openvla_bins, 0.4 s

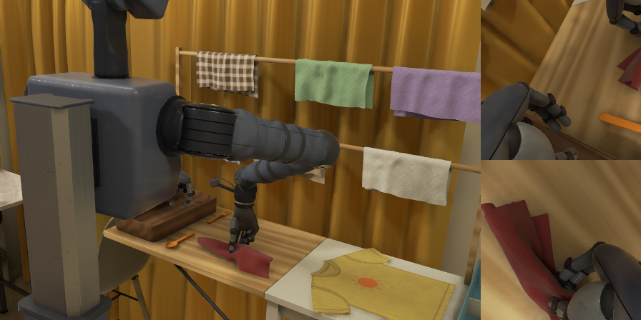R -22 268 1405, -27 89 -37, 26 44 86, 1, tips 16 40 123, 23 56 124, 7 57 124, -10 43 56, -22 42 51. L -204 142 1558, -4 96 28, -96 5 -29, 26, tips 15 -26 124, 24 -67 126, 6 -68 125, -10 -40 66, -21 -39 59. Base. Camera 680, 4 -96 -28

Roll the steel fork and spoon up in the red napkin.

131 116 128 151 131 120 0 128 128 128 128 128 128 128 128 128 128 128 128 128 128 128 128 128 128 128 128 128 71 128 128 128 128 128 128 128 128 128 128 128 128 128 128 128 128 128 128
